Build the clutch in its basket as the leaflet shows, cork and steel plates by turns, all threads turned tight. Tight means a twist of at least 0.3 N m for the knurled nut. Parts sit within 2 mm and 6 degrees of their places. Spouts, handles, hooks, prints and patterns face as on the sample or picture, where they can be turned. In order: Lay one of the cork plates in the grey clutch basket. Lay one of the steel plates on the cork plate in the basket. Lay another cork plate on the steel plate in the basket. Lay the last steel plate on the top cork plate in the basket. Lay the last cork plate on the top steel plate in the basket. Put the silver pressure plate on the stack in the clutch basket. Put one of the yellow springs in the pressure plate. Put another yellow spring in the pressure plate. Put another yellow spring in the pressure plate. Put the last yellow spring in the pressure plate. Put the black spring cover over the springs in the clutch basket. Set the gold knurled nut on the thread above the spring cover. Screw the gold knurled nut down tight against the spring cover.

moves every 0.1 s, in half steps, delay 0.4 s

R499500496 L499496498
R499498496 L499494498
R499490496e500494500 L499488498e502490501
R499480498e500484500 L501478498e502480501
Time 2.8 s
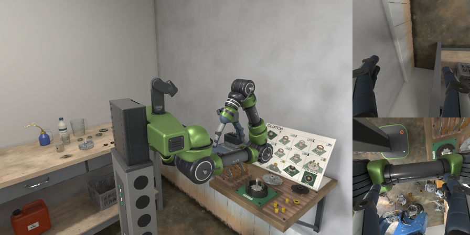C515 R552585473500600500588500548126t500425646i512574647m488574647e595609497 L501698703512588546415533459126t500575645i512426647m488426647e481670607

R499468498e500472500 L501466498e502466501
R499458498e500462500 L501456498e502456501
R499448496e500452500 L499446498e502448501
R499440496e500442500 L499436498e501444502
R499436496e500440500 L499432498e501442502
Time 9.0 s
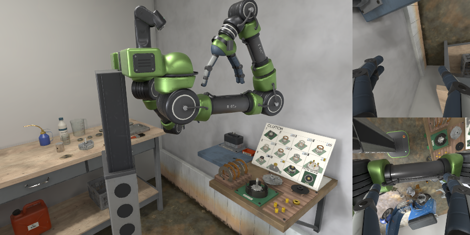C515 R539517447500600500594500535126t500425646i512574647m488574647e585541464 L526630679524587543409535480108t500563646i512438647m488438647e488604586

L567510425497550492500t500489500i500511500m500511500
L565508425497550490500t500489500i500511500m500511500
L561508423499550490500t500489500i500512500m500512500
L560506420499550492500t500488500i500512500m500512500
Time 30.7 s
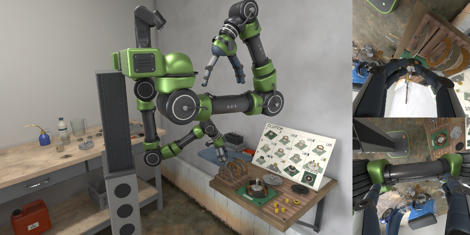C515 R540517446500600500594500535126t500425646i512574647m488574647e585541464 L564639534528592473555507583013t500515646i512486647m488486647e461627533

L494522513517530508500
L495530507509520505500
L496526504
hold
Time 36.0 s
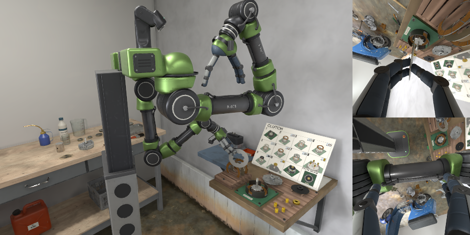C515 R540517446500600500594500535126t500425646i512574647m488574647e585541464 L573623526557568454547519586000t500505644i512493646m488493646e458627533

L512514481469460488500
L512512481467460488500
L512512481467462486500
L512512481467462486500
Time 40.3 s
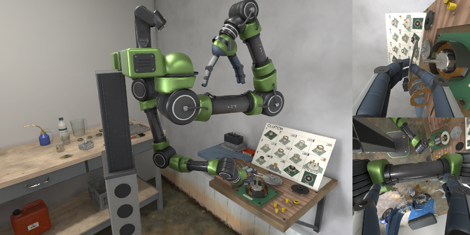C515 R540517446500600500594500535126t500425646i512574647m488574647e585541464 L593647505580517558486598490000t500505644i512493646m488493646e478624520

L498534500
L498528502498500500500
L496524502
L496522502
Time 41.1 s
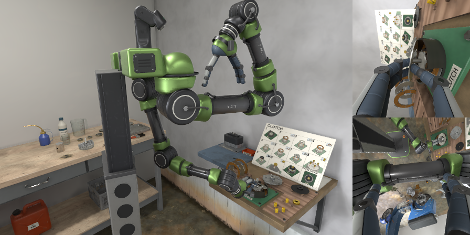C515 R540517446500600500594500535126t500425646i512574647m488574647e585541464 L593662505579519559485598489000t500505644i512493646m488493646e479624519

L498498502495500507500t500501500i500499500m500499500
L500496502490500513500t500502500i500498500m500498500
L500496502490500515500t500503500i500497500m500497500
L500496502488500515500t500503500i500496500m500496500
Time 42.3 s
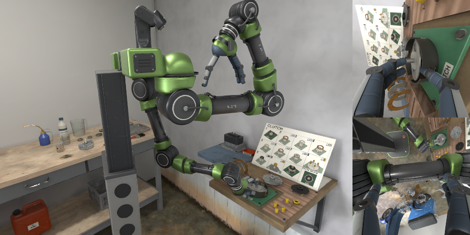C515 R540517446500600500594500535126t500425646i512574647m488574647e585541464 L594664505574538555469592478028t500526645i512481647m488481646e482623520

L487504492493500509500t500496500
L483504490t500496500
L483504490
L481502490t500497500
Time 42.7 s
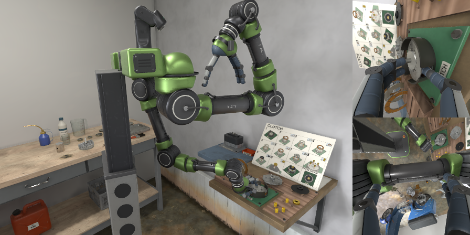C515 R540517446500600500594500535126t500425646i512574647m488574647e585541464 L594665505570548553461588472028t500525645i512480647m488480647e484622519

L481500490
L479500488
L481500488
L485500492t500501500
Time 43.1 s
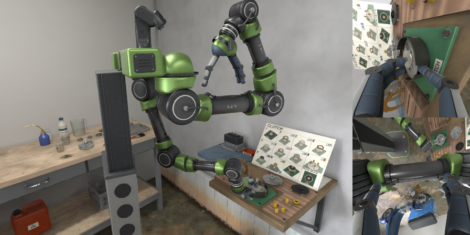C515 R540517446500600500594500535126t500425646i512574647m488574647e585541464 L591666503569551552459586470024t500521645i512480647m488480647e483623519

hold
hold
hold
L485490492
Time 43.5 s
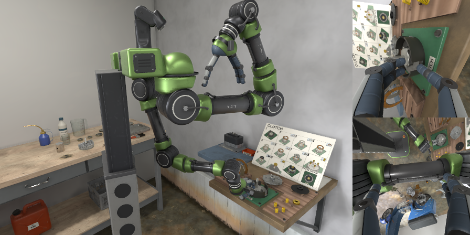C515 R540517446500600500594500535126t500425646i512574647m488574647e585541464 L588666501569551552459586470023t500520645i512480647m488480647e481623520

L471478487t500496500i500504500m500504500
L456452495506510501500i500505500m500505500
L447428510514520502500t500496500i500505500m500505500
L444416530520532502500t500497499i500503499m500503499
L449416540524536503500t500489496i500508497m500508497
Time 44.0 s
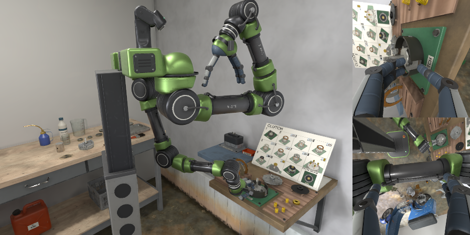C515 R540517446500600500594500535126t500425646i512574647m488574647e585541464 L587666500569551552459586470024t500521645i512480647m488480647e480623520

L460432546526538503500t500498499i500502499m500502499
L471448545528540503500t500494498i500505499m500505499
L479464542528540503500t500504503i500497502m500497502
L485474539528540501500
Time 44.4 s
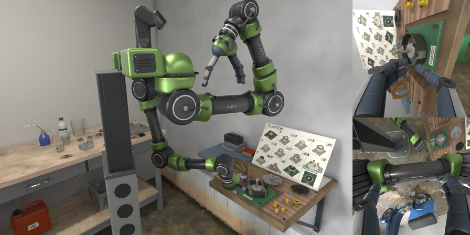C515 R540517446500600500594500535126t500425646i512574647m488574647e585541464 L579655502574548547455587482013t500516645i512485646m488486646e471626525

L487482539528540501500
L490488537528542501500
L492492537528542503500t500501500
L494494538528542503500
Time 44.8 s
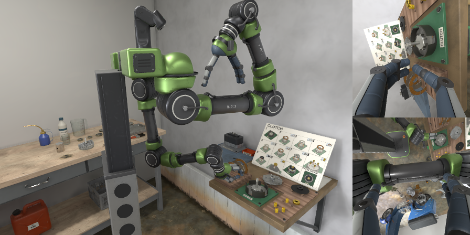C515 R540517446500600500594500535126t500425646i512574647m488574647e585541464 L575647508582544537452587503005t500511643i512489645m488489645e465627529

L496496538528540503500
L496496536528540501500
L496496534528540501500
L496496536528542501500
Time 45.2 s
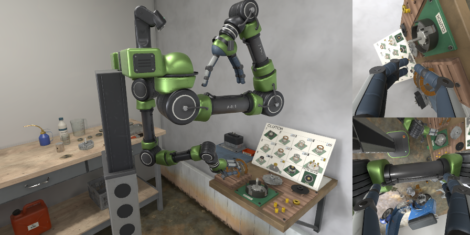C515 R540517446500600500594500535126t500425646i512574647m488574647e585541464 L574644515589540521455584531012t500515646i512486647m488486647e455627534

L494496536528542503500
L494496536528542503500
L496494536528540503500
L496496536526540503500
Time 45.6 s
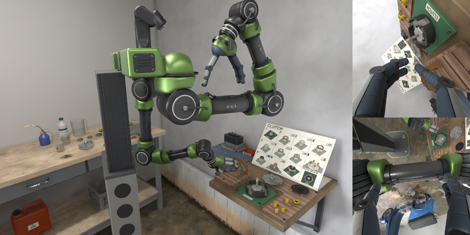C515 R540517446500600500594500535126t500425646i512574647m488574647e585541464 L573644520592540506464576553012t500515646i512486647m488486647e448626536

L496496536526540503500
L496496536528542503500
L498494536528542501500
L498494536528542501500
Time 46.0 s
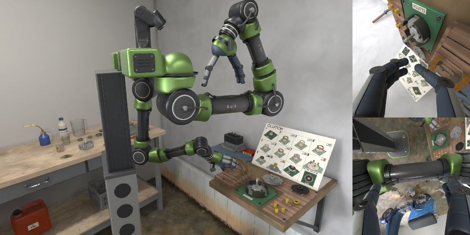C515 R540517446500600500594500535126t500425646i512574647m488574647e585541464 L573643525591541492475567570012t500515646i512486647m488486647e444626536

L498494534528542501500
L496496534528542503500
L498496534528540503500
L498494536528540503500
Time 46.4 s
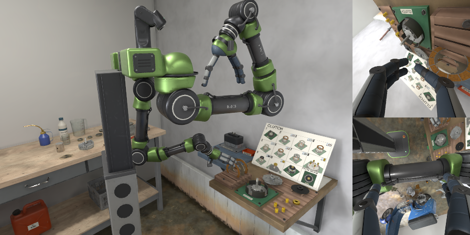C515 R540517446500600500594500535126t500425646i512574647m488574647e585541464 L573643532585546476495554584012t500515646i512486647m488486647e441626533

L498494536528540503500
L498494536528542503500
L498496534528542503500
L498494534528542503500
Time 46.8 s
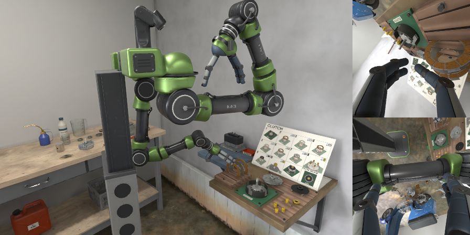C515 R540517446500600500594500535126t500425646i512574647m488574647e585541464 L572642537577552464515540590012t500515646i512486647m488486647e443626531

L498496534528542503500
L498494534528542503500
L498494532526542503500
L498494532528542501500
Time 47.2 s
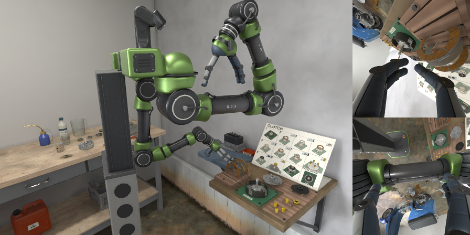C515 R540517446500600500594500535126t500425646i512574647m488574647e585541464 L572642543566560455536527589012t500515646i512486647m488486647e449627530

L498496532528542503500
L498496534528542503500
L498500534526542503500
L498508532526538503500
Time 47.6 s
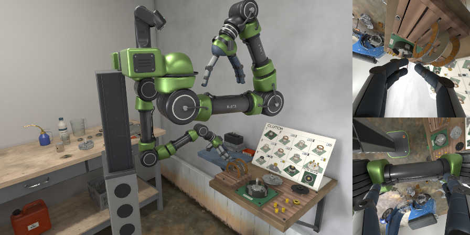C515 R540517446500600500594500535126t500425646i512574647m488574647e585541464 L572641548556567451554516583012t500515646i512486647m488486647e454627531

L497522522520528502500
L497530512512518501500
L498526504
hold
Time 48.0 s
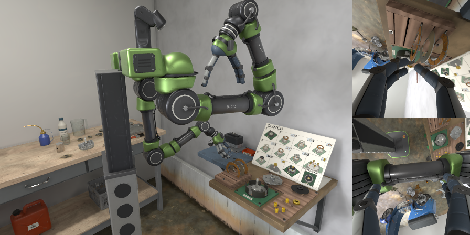C515 R540517446500600500594500535126t500425646i512574647m488574647e585541464 L572641554541577450574504567012t500515646i512486647m488486647e463627535

L498504500
hold
hold
hold
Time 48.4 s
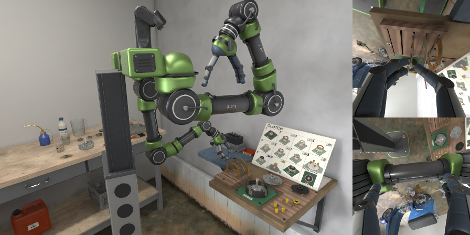C515 R540517446500600500594500535126t500425646i512574647m488574647e585541464 L572646556535580452581500559012t500515646i512486647m488486647e464627536

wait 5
L498500498
hold
hold
L501508494
L505516491
L508528487
L510532487
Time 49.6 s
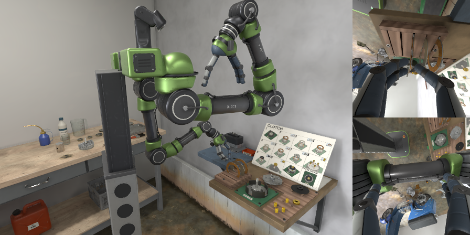C515 R540517446500600500594500535126t500425646i512574647m488574647e585541464 L572646556535580452581500559012t500515646i512486647m488486647e464627536

L508534487
L507528489
L503520490
hold
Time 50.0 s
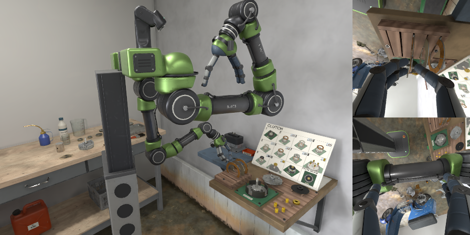C515 R540517446500600500594500535126t500425646i512574647m488574647e585541464 L572648555535580452581500559012t500515646i512486647m488486647e464627535

hold
Lt500495500i500504500m500504500
L498498500t500494500i500505500m500505500
Lt500494500i500505500m500505500
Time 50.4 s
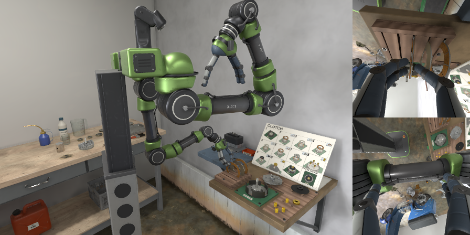C515 R540517446500600500594500535126t500425646i512574647m488574647e585541464 L574654553535580452581500559012t500515646i512486647m488486647e463627535

Lt500494500i500506500m500505500
Lt500497500i500506500m500505500
Lt500493497i500505498m500505498
Lt500481489i500514492m500514492
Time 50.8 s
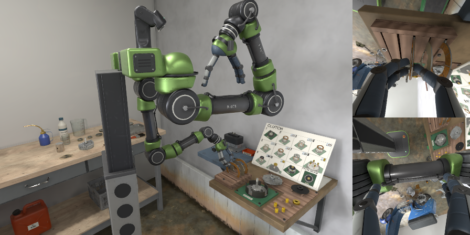C515 R540517446500600500594500535126t500425646i512574647m488574647e585541464 L574654553535580452581500559004t500511646i512489647m488489647e463627535

Lt500470480i500522487m500523487
Lt500469478i500525485m500525485
Lt500470479m500526485
hold
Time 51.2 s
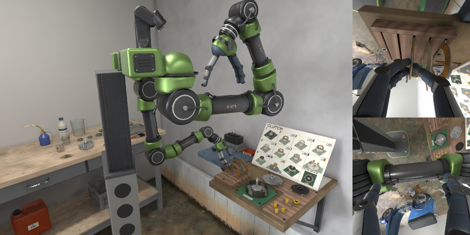C515 R540517446500600500594500535126t500425646i512574647m488574647e585541464 L574654553535580452581500559000t500509646i512492648m488492647e463627535

L498488500t500471480i500525486
L498472500
L500448498
L502426496502500498500
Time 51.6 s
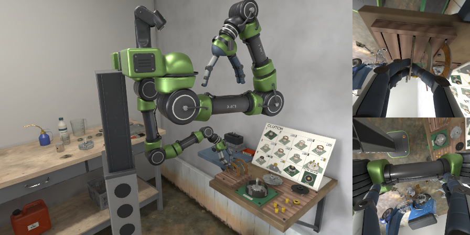C515 R540517446500600500594500535126t500425646i512574647m488574647e585541464 L574654553535580452581500559000t500507644i512492646m488492646e463627535

L507402489
L515382478
L520376468498496500500
L521386462490488499500
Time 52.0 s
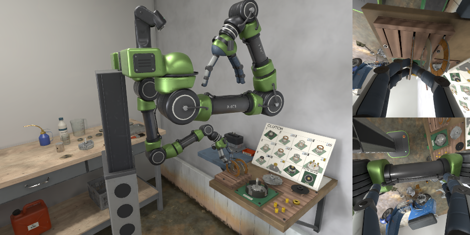C515 R540517446500600500594500535126t500425646i512574647m488574647e585541464 L574649553535580452581500559000t500507644i512492646m488492646e464627535

L519412462482480496500
L512448463475472493500
L508478467471466493500
L506498468467464492500
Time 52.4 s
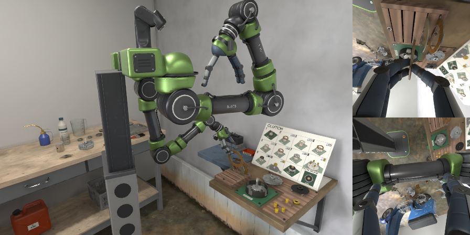C515 R540517446500600500594500535126t500425646i512574647m488574647e585541464 L577631549536580453580499560000t500506644i512492646m488492646e470626537

L505508472467462492500
L505512472467462490500
L505512472467462490500
L503512470467462490500
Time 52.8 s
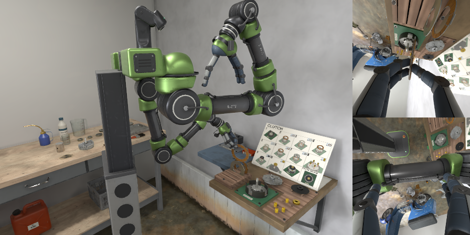C515 R540517446500600500594500535126t500425646i512574647m488574647e585541464 L580622543548571448568508573000t500506644i512492646m488492646e470626537

L503512470467462490500
L503512472467462490500
L505512472467462490500
L505512472467462492500
